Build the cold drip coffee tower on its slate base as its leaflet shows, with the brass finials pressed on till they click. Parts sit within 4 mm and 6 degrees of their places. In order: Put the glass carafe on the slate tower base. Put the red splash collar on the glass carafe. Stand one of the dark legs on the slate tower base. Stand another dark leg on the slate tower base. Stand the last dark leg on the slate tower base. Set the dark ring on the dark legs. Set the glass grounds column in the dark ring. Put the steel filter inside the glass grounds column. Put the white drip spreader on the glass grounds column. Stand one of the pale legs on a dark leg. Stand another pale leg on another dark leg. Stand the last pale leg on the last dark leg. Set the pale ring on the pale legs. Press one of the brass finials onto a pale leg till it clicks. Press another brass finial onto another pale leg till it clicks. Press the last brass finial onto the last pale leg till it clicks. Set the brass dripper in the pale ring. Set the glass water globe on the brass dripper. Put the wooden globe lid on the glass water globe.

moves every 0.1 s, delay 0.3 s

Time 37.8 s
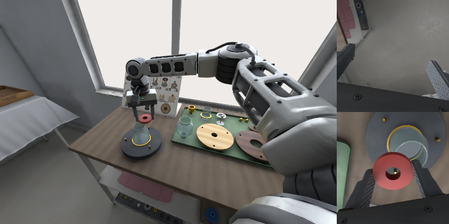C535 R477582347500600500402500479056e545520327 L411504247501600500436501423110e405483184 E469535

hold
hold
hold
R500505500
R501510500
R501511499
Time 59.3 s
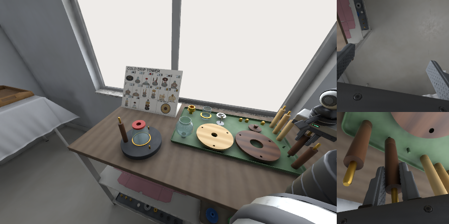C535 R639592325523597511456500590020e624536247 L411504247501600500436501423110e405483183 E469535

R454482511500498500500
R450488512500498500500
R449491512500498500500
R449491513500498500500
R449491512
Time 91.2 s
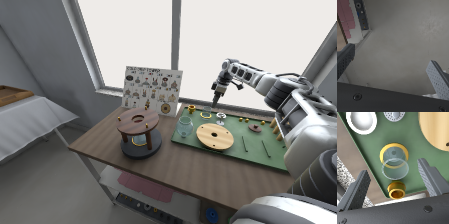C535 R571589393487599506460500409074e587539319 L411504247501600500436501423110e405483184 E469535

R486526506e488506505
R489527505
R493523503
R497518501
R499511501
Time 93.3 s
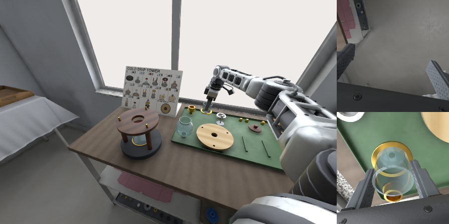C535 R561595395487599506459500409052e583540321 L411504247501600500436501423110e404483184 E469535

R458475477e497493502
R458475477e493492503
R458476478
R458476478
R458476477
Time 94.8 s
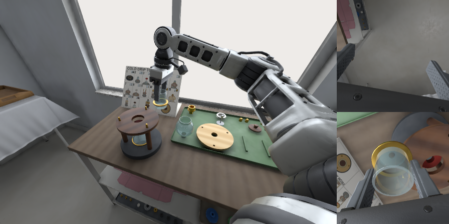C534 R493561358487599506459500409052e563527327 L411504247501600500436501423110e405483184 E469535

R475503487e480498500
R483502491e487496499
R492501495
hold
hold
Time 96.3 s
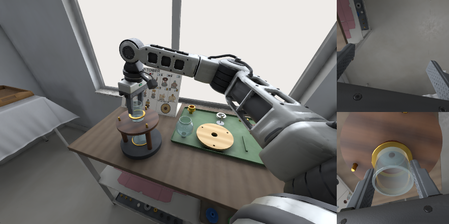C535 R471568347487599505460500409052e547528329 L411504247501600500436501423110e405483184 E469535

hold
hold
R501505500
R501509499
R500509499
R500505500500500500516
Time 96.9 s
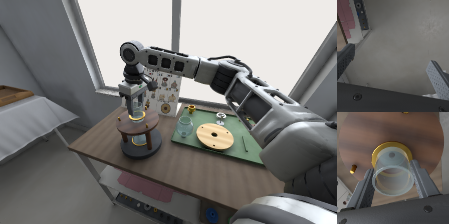C535 R471569347487599505460500409052e547529329 L411504247501600500436501423110e405483184 E469535

R500502500
hold
hold
R500498500
R500483500
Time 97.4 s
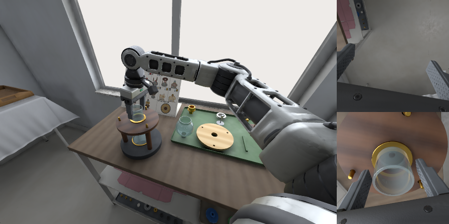C534 R471573346487599505459500409068e547531329 L411504247501600500436501423110e405483184 E469535

R502469500
R516468504500502499500
R532476509499503499500
R543490513499504499500e535494498
R548502513499504499464e540501497
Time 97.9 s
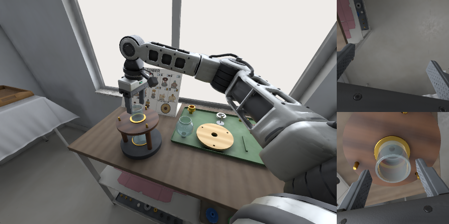C534 R472564347487599505459500409068e547528329 L411504247501600500436501423110e405483184 E469535

R549510514499505498500e541507495
R549513514499505498500
R548515514499504498500
R548516514499504498500
R548516513499504498500
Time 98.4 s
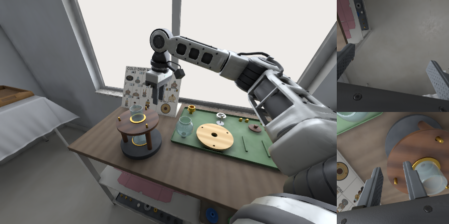C534 R496563354490599505452499412032e565527327 L411504247501600500436501423110e404483184 E469535

R548515513499504498500
R548515513499504498500
R548516514499505499500
R548516514499505499500
R548515514499504498500
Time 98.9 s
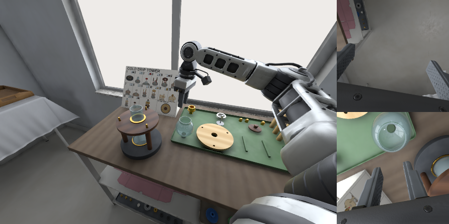C534 R522571361493600504445499416032e584532321 L411504247501600500436501423110e404483184 E469535

R548515514499504498500
R548515514499505498500
R548516513499505498500
R547516513499504499500e513500489
R548516513500504499500e511500491
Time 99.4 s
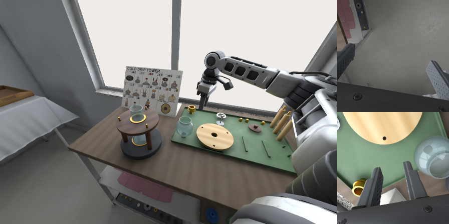C535 R549580368496600502438499421032e596536313 L411504247501600500436501423110e405483184 E469535

R547515513500504498500e508501494
R543514512499504498500e504502497
R538512511499504498500e501501499
R530509509500503499500
R522507506500502499500
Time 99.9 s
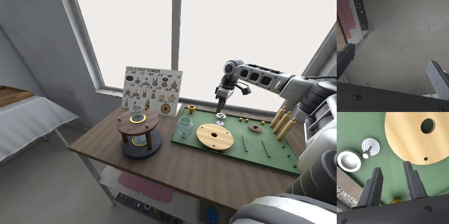C534 R575589375498600501432499426032e602537308 L411504247501600500436501423110e404483183 E469535

R511504503
R503501501
hold
hold
R494511506
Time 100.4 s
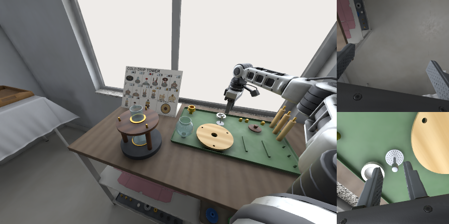C535 R587592378500600500429500429032e602537308 L411504247501600500436501423110e404483184 E469535

R489522511
R491526509
R496522504
R499516501
R499510500
hold
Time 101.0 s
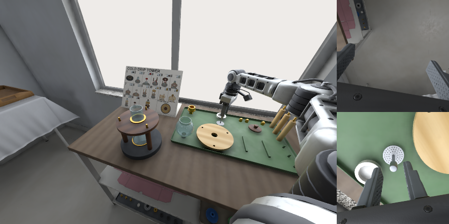C535 R584601382500600500429500429032e599539311 L411504247501600500436501423110e405483183 E469535

hold
hold
R500500500500500500468
hold
hold
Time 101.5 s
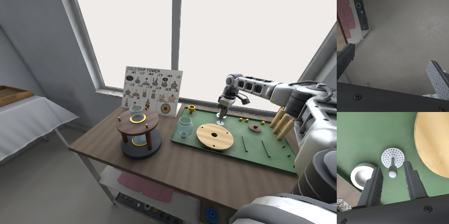C534 R583605382500600500429500429032e598541312 L411504247501600500436501423110e404483184 E469535

hold
R500492500
R500478500
R493466498
R481461494
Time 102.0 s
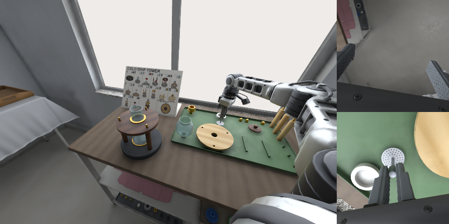C535 R583604382500600500429500429011e598541312 L411504247501600500436501423110e404483183 E469535

R469463490
R460468487
R455473485e495492504 Le500500501
R453475485e491491507
R452476485
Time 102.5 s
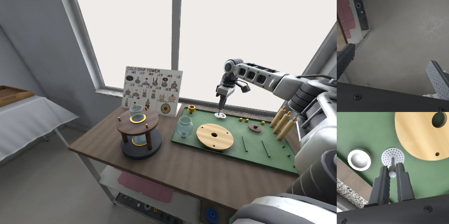C534 R574586379500600500429500429011e599537311 L411504247501600500436501423110e404483184 E469535

R453477485
R453477485
R453477485
R452477485
R452478484e474488513
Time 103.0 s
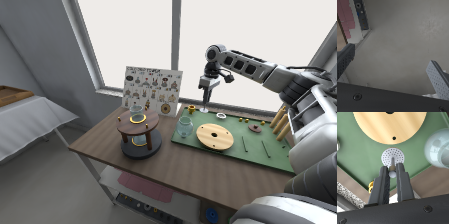C535 R548573371500600500429500429011e593534315 L411504247501600500436501423110e404483184 E469535

R452479484
R452479485
R452480485e468484509
R451480485e467479506
R451479484e463474504
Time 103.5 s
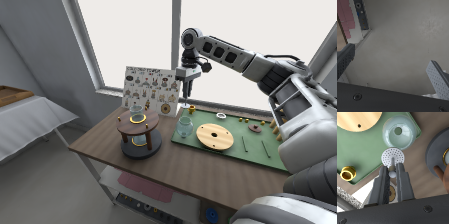C534 R522561362500600500429500429011e580528322 L411504247501600500436501423110e404483184 E469535

R452479484e462477502
R452480485e460481500
R452483485e459479496
R455489485e462482494
R459499487
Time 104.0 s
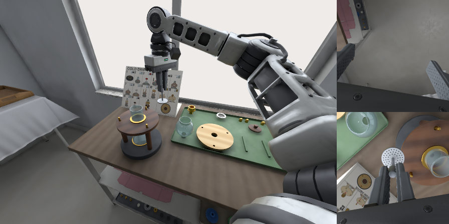C534 R495549354500600500429500429011e560517326 L411504247501600500436501423110e404483184 E469535

R467507490
R476508493
R486505495
R494501498
R499500500
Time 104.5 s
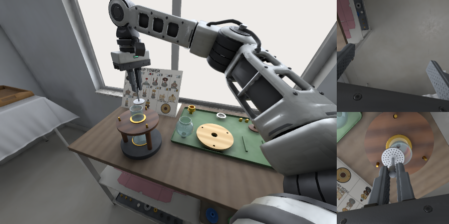C535 R474547347500600500429500429011e540511324 L411504247501600500436501423110e405483184 E469535

hold
hold
R501505500
R501510499
R501510500
R500508500
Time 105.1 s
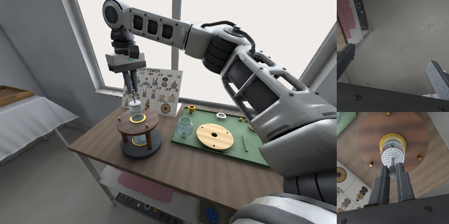C535 R471548346500600500429500429011e537512324 L411504247501600500436501423110e404483184 E469535

R500507500
R500506500
R500505500
R500503500
hold
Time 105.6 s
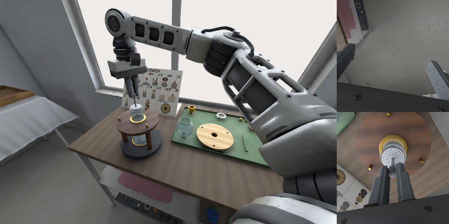C534 R471553346500600500429500429011e538514325 L411504247501600500436501423110e404483184 E469535

hold
R500511500
R500523500
R500530500e504512504
R500529499e504510503
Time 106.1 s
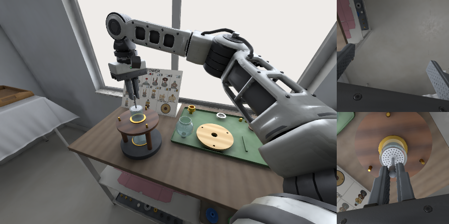C535 R471554346500600500429500429011e539515325 L411504247501600500436501423110e404483184 E469535

R500523499
R500516500
R500509500
R500505500500500500510
R500502500500500500505
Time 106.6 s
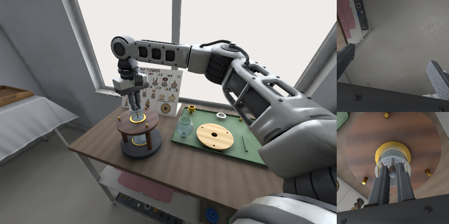C535 R471568346500600500429500429011e540520327 L411504247501600500436501423110e405483184 E469535

hold
hold
R500498500
R500487500
R503476501500501500500
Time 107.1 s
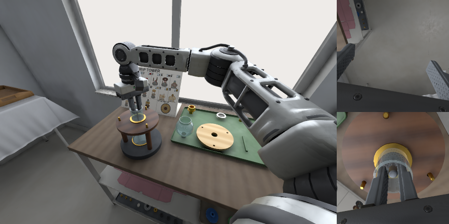C535 R471571346500600500429500429016e541522327 L411504247501600500436501423110e405483184 E469535

R518474507501505500500
R535479514502509500500
R546488518502511501500e541494500
R550497519501512501540e544499499
R550507519501513500540e542507498
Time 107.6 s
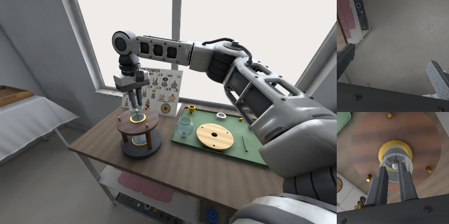C534 R475563347500600500427500432016e543518327 L411504247501600500436501423110e405483184 E469535

R549515519501513500540e540510496
R548520519501512500522e538511494
R548521519502512500500e537512492
R548522518502513500500e534513491
R547522518502513500500e532511489
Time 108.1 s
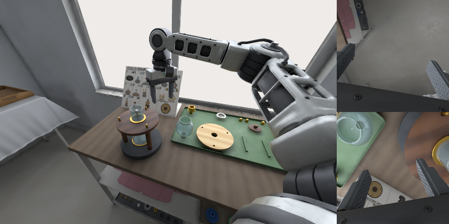C535 R501563357499600503413501450071e566520325 L411504247501600500436501423110e404483184 E469535

R547522518501512500500
R547522519502512500500
R547522519502513500500
R547522518502513501500
R547522518502512501500
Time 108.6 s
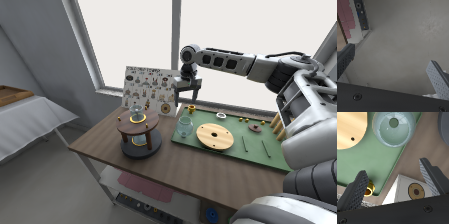C534 R527575367500600507404502472079e584526320 L411504247501600500436501423110e404483184 E469535

R548522519502512500500
R547521519502512500500
R547521519502513500500
R547522518502513500500
R547522518502512500500e502504498
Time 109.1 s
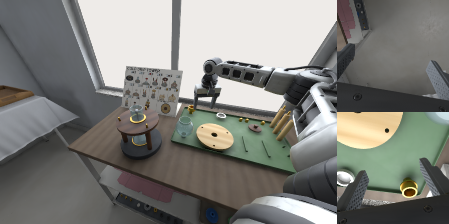C534 R553587377501600510400501495079e595532314 L411504247501600500436501423110e404483184 E469535

R544520517502511500500e500502500
R538517515502510500500
R530514511501508500500
R522510509501506500500
R512505505
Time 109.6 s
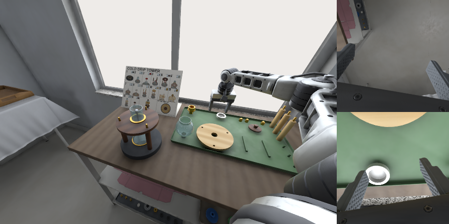C535 R578599387503599513402500518079e598535312 L411504247501600500436501423110e404483184 E469535

hold
hold
R501511508
R503522515
R502525514500500500500
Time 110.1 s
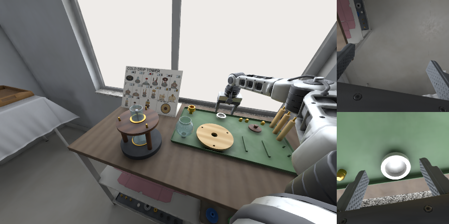C535 R588603391504599513404500527079e596537313 L411504247501600500436501423110e404483184 E469535

R502521509
R502515505
R501509503
R500504501
hold
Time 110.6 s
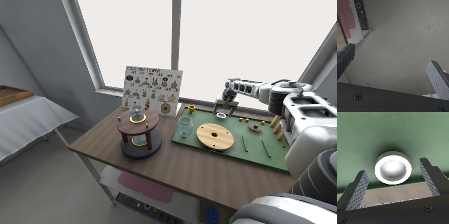C535 R589613396504599513404500527079e588542318 L411504247501600500436501423110e404483184 E469535

hold
R500500500500500500465
hold
hold
hold
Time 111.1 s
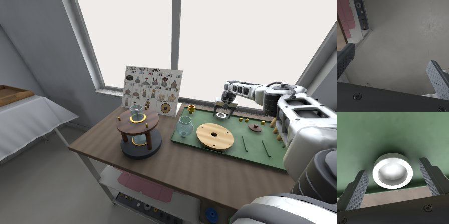C534 R590615397504599514404500527079e587543319 L411504247501600500436501423110e404483184 E469535

R500497500
R500485500
R498472499
R487464494
R474463489e515480491 Le500500500
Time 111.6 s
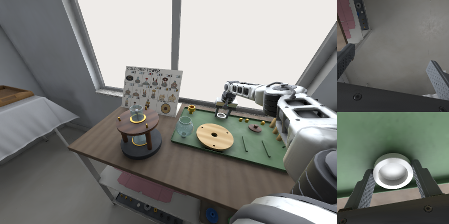C535 R589615397504599514404500527056e587543319 L411504247501600500436501423110e404483184 E469535

R464468485
R458475481
R455479480
R454479481
R454479481
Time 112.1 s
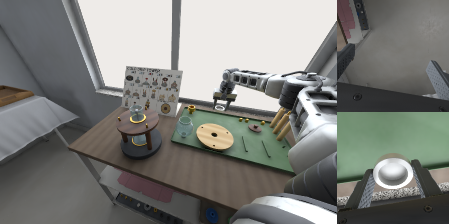C534 R579598393504599514404500527056e593535315 L411504247501600500436501423110e404483184 E469535

R454480480
R454480480e490489506
R454479481
R455479481
R454480480
